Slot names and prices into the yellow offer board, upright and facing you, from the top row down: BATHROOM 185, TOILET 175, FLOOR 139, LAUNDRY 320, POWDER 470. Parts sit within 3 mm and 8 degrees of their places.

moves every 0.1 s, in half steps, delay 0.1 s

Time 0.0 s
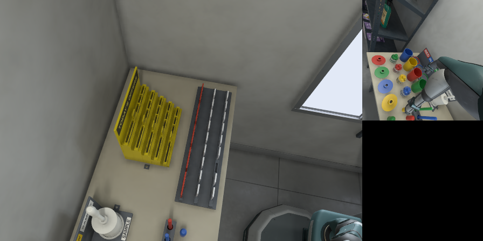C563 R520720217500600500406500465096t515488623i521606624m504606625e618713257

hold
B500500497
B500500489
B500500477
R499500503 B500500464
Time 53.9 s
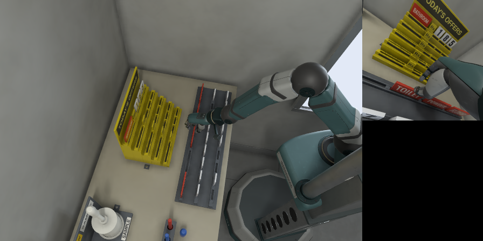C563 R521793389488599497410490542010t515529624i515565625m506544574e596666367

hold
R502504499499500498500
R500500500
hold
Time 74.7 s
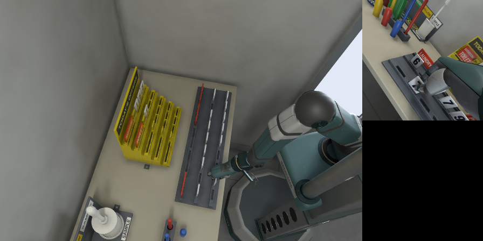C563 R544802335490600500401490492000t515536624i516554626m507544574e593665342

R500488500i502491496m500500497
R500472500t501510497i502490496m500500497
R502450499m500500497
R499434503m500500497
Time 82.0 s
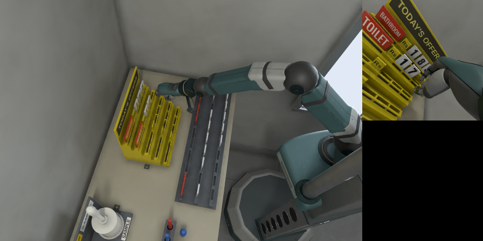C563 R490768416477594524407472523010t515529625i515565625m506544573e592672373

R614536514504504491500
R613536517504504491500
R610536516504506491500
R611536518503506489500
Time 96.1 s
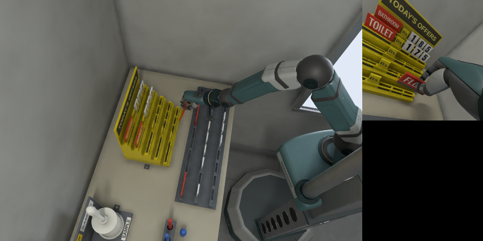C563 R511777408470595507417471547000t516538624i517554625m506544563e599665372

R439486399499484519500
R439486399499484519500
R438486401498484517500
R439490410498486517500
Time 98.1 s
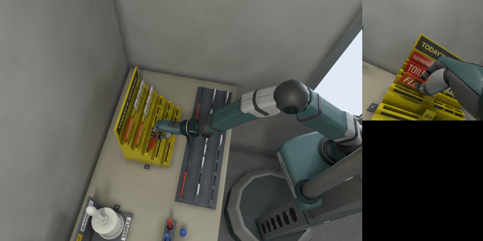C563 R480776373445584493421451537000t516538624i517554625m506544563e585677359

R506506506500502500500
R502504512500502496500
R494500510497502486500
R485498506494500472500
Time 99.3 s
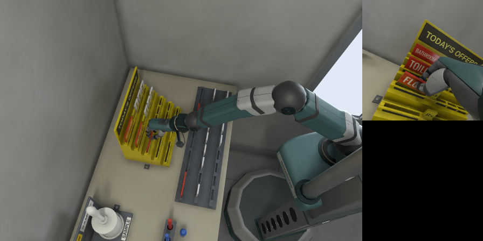C563 R475779374465593489413472540000t517538624i517554625m506544563e583679360

R500506496
R499502498501500502500
hold
hold
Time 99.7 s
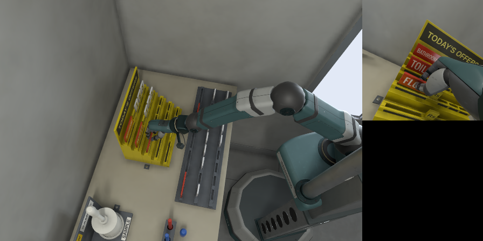C563 R475780374464593490413470539000t516538624i517554625m506544563e583679360

R499504498499500503500
R497508495500500504500
R497510495
R497508499t501506498i500493497
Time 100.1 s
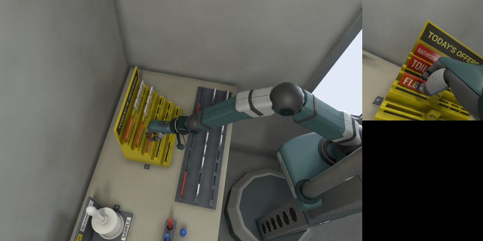C563 R475781373462592490413469539000t516538624i517554625m506544563e582680359

Rt501502499i500497499
R500498500t500499500i500501500
R500496500t500497500i500503500
R500496500t500495500i500504500
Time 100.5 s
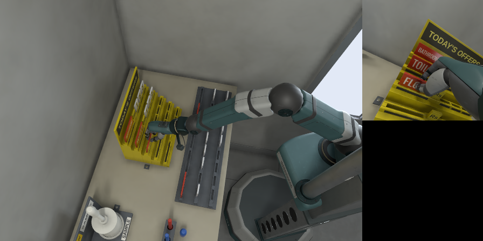C563 R474781373462592490413469539000t516537624i517556626m506544563e582681359

R500494500t500491501i499509500m500500502
R502494499t500494501i499507500m500499507
R502486499m500500505
R503476501i499501500m500500503
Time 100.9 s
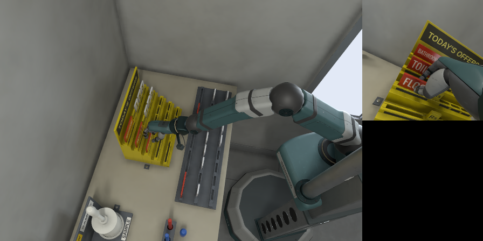C563 R474780373462592490413469539009t516529624i516564625m506544568e582680359

R517464507504498498500m500500502
R537460514507498496500m500500502
R565482524511496492500m500500502
R585510532516496487500m500500502
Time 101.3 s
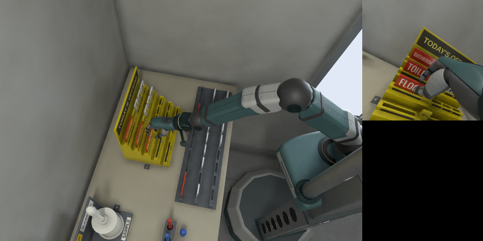C563 R479773375464593492412469537010t516529624i515565626m506544570e586675359

R596526535518494486500m500500502
R597528537518494486500m500500502
R597528537518494486500m500500502
R598528539517496484500m500500502
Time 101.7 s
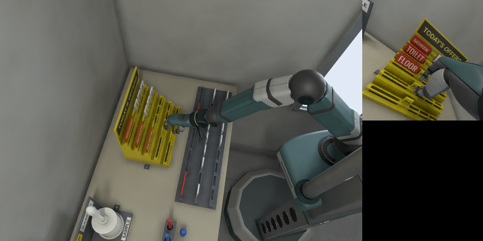C563 R499778382472596503408473530010t516529624i515565625m506543573e593667362

R596528540515496485500
R596528540515496485500
R595528538515496485500
R595528538514496484500
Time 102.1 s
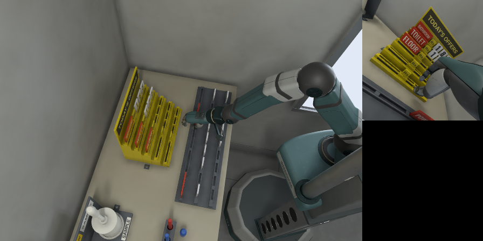C563 R519784390482597513405479524010t516529624i515565625m506543574e598663365

R587528535512496484500
R573530531511498487500
R559530525508498489500
R544528519507498492500
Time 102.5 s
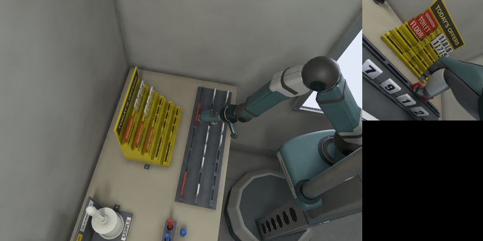C563 R536790396490597521403486520010t516529624i515565625m506543574e602661369

R529520512
R518514508503500496500
R507506505
hold
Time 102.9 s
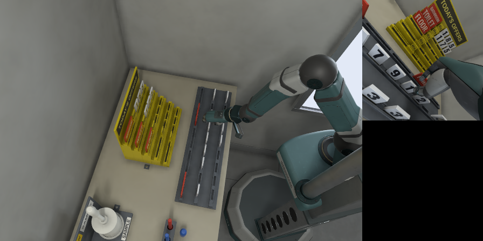C563 R541794399494597523403489519010t516529624i515565625m506543574e601663371

hold
R500510500
R500520500t499505500i500495500
R501530502
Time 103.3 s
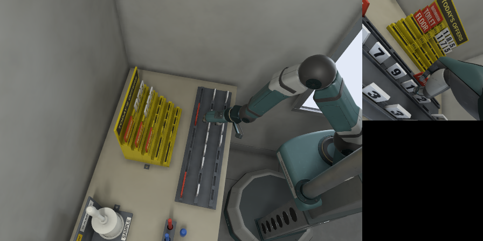C563 R541796399494597523403489519010t516529625i515564626m506543574e601663372

R500532500t500505500i501494500
R500528500t500505500i501494500
R500518500t500505500i501494500
R500508500t500505500i501494500
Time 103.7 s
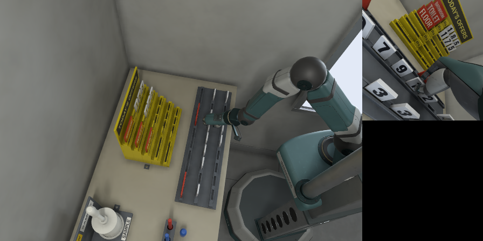C563 R541801399494597523403489519000t515536625i516557626m506543574e597668374

R500504500
Rt500504499i500495498
Rt501507497i501491496m500500497
Rt501510496i502489495
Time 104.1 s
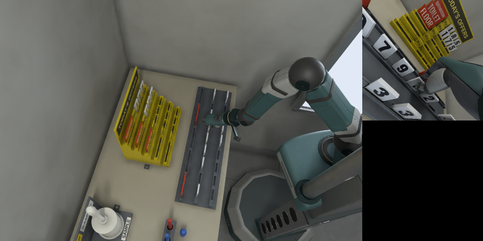C563 R541802399494597524403489519000t515538625i516555626m506543574e596669374

R500498500m500500497
R500486500t501511496m500500497
R502472499m500500497
R502452499m500500497
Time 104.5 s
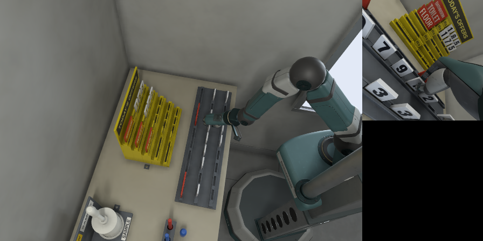C563 R541801399494597523403489519000t515538624i517554625m506544570e596668374

R497436499
R479420500500500504500i501489496m500500497
R459416499501500511500
R428434500501500520500t502510497m500500497
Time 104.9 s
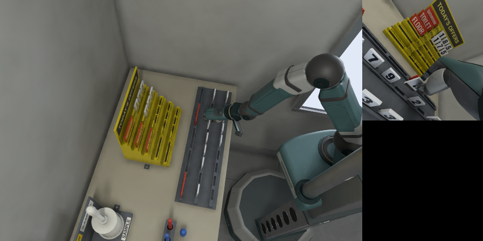C563 R539787399492597524403487519000t515538624i516554625m506544566e604660370

R404458499498502526500
R391474499497502529500
R391476499498502530500m500501498
R391476499497502533500
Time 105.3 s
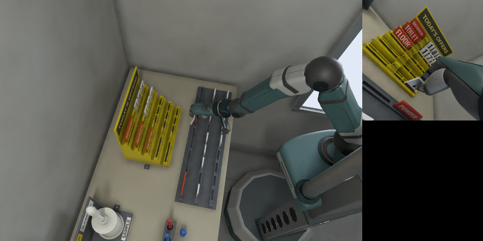C563 R519778399475594523407470521000t515538624i516554625m506544564e603660367

R393478498496502531500
R400486499497502529500
R410492501497500524500
R428500505497500520500
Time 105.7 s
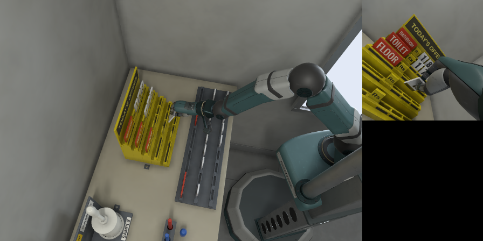C563 R497774399457588521415453523000t515538624i516554625m506545563e594668368

R445504507498500513500
R464508505498500508500
R477506503
R489506501
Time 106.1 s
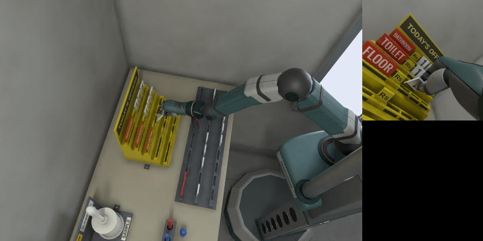C563 R486775400451585520419447524000t515538624i516554625m506545563e588675369

R497504499501500502500
hold
R502502499
hold
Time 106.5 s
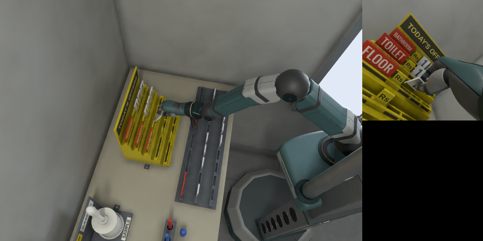C563 R485775400450584520419446524000t515538624i516554625m506545563e587677369

hold
hold
R500508500
R500514500501500497500
R498516501
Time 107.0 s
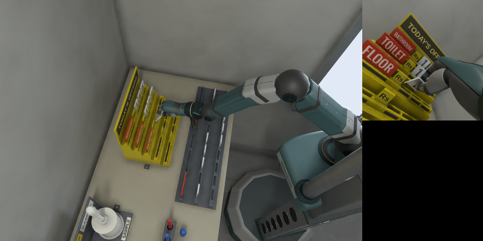C563 R485776400450584520419446524000t515538624i516554625m506545563e587677369

R499510503
R501506506
R501504511499502498500
R497502511496502488500
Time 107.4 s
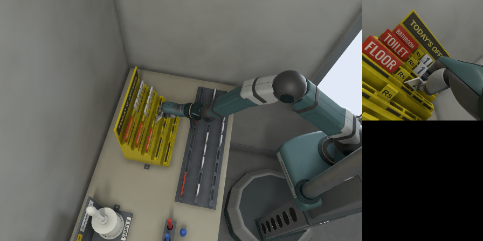C563 R485779401451585521419447523000t515538624i516554625m506545563e586679370

R492498506493500479500
R490496503492500472500
R490498503489500472500
R488498504489500472500
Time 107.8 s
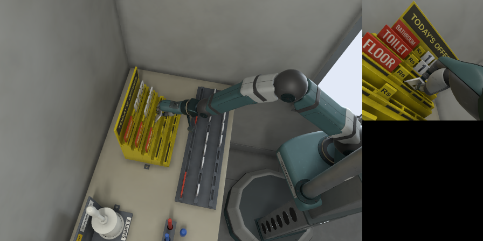C563 R484779402462591517413458526000t515538624i516554625m506545563e587678370

R488500504490500473500
R490502503
R489504501499500498500
R489506497503498505500
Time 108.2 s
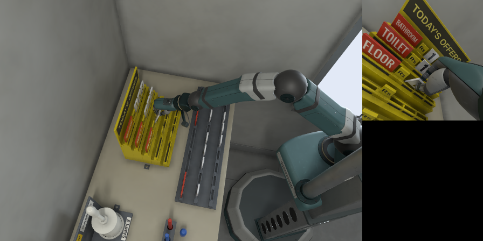C563 R483779403477597511407475528000t515538624i516554625m506545563e586679370

R491508491504498507500
hold
R500502496
R500500500501500502500
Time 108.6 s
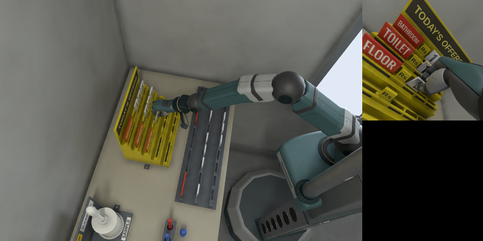C563 R481780402474596513408472526000t515538624i516554625m506545563e585680370

hold
hold
R498504496499500503500
R497508495500500504500
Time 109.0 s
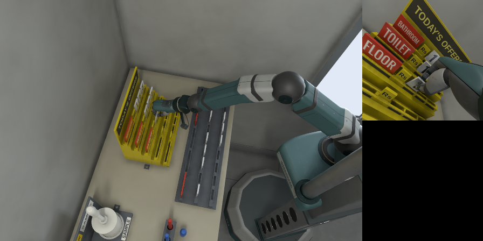C563 R481780402473596513408471526000t515538624i516554625m506545563e585680370

R497510495
R497508499t502508498i502492498
Rt501502499i501497499
R500500500t500498500i500501500
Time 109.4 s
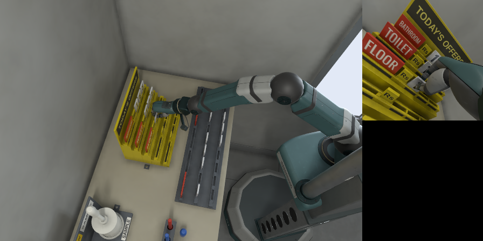C563 R480781401472595513409469526000t515539624i516555626m506545563e584681370

R500498500t500496500i499502499
R500496500t500495500i499504499
Rt500491500i498509499m500499505
R500494500t500494500i499508500m500499504
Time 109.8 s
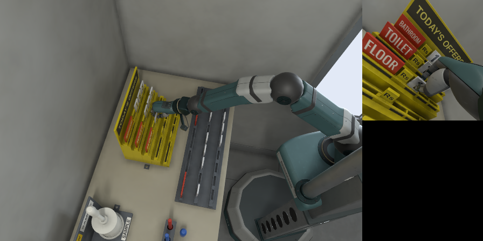C563 R480781401472595513409469526001t515535624i516557625m507545563e585681370

R500484500m500499508
R504472500
R524464494499500498500m500501504
R545464487498502496500i500499500m500500502
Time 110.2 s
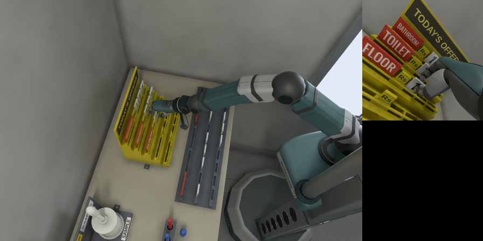C563 R480778401471595513409469526010t515529624i515565625m507543571e586679369

R572484482495504496500m500500502
R593510475494504492500
R606526473493504490500m499500502
R606528473493506490500
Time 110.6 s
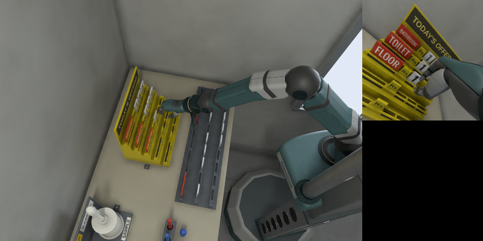C563 R494775397474596511408472529010t515529624i515564625m507543573e593669367

R606528473492506493500m500500501
R605528471492506493500
R608528472493506490500
R606528473493506490500
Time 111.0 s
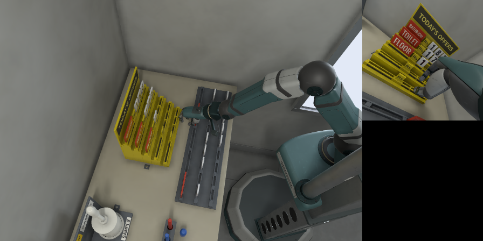C563 R515781391479598507408478533010t515529624i515564625m506543574e600662366

R606528473493506490500
R604528474493506490500
R594528477494506492500
R584530478494506494500
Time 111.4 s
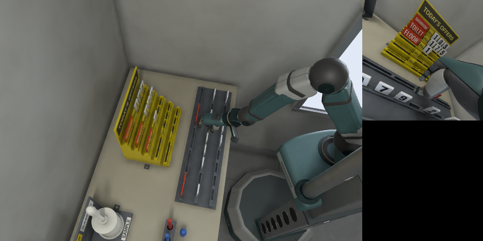C563 R537786385486599502409486538010t515529624i515564625m507543574e605658365

R566530483494504494500
R550528487495504496500
R532522492497502495500
R519514497498502496500
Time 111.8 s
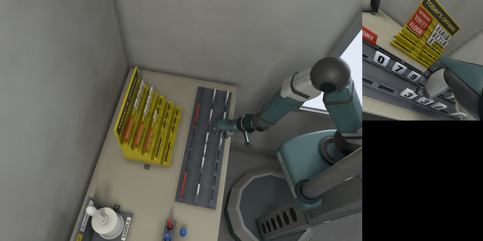C563 R552792382489599499410490542010t515529624i515564625m507543574e605658365

R508508498
hold
R500500500
hold
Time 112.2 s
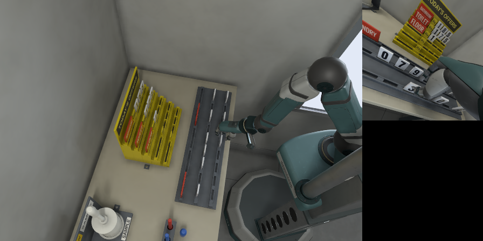C563 R554794381490600498410492543010t515529624i515564625m507543574e604659366

hold
R500508500
R500518500t500504500i500496500
R500530500
R500534500t500504500i500496500
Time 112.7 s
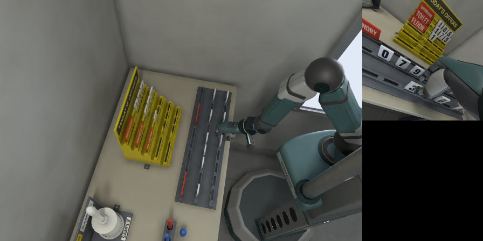C563 R554797381490600498410492543007t515531624i515562625m507543574e603660366

R500528500t500504500i500496500
R500518500i500496500
R500508500t500504500i500495500
Rt500504500i501495500
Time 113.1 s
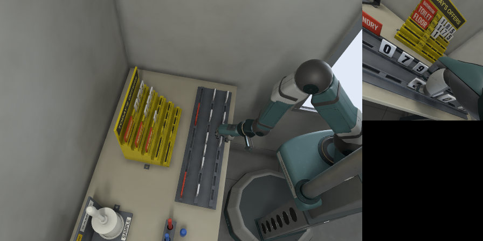C563 R554802381491600498410492543000t515535624i516557625m506543574e598665368

Rt500504500i501495500
R503502501t500501499i500498499
Rt501504498i501495497m500500499
R500498500t501508497i501491496m500500497
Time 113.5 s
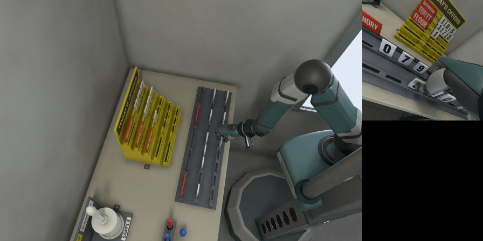C563 R554802381490600499410492543000t515537624i516555626m506543574e598665369

R500486500t501510497i502491497
R500470500m500500497
R500448500m500500497
R496432502501500502500m500500497
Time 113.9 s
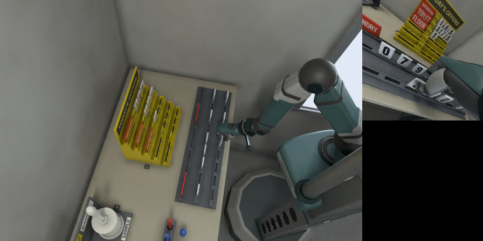C563 R554798381490600499410492543000t515538624i517554625m507543571e600663368

R478420510503500505500m500500497
R453420523505500509500
R424440536508498514500m500500497
R406466545512498518500
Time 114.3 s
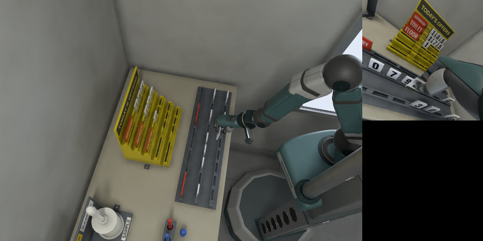C563 R548783384486599501410487542000t515538624i517554625m507543567e612653363

R395482549513498520500m500500497
R393482550513498520500
R395482549513498520500
R398482550514498522500m500501499
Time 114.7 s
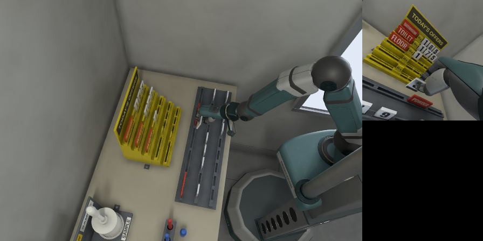C563 R526778394473596509412472539000t515538624i517554625m507543564e606657366

R396484551514498522500
R397484548514498522500
R404486545513498520500
R412492538511498517500
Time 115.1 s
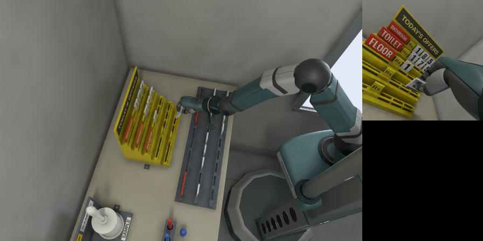C563 R504774405459590517417456534000t515538624i517554625m507544563e598665370

R426500528508498514500
R441508518506498511500
R460508510505498509500
R476508506
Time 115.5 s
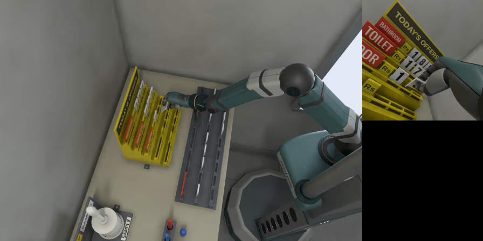C563 R490774410452585521421448531000t515538624i517554625m507544563e591674373

R490506503
R497504499
R500504500t502509497m500501499
hold
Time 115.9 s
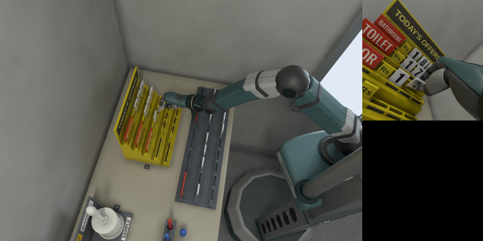C563 R488775411451584522421446530000t515538624i517554625m507544563e588677373

hold
hold
R501508502499502503500
R501516502497502504500
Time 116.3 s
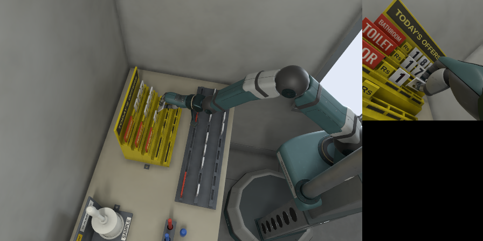C563 R488776411451584522421446530000t516538624i517554625m507545562e588678373

R501516502496502502500
R500510500
R499506494
R497504490499498498500
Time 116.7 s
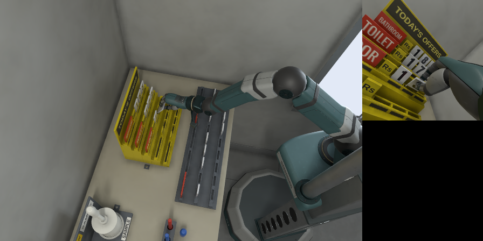C563 R488778411450584521422446532000t516538624i517554625m507545562e587680374

R494502492496498488500
R490500498490500478500
R489496501488500473500
R490498503488500470500
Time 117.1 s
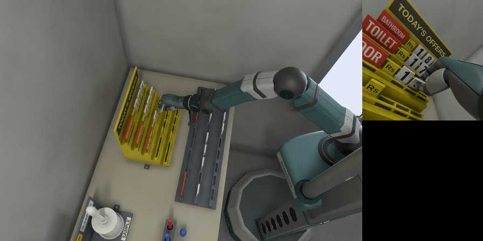C563 R486779410458589517417455534000t516538624i517554625m507545562e587679373

R488498504488500470500
R488500504489500472500
R488502502
R488504502499500498500
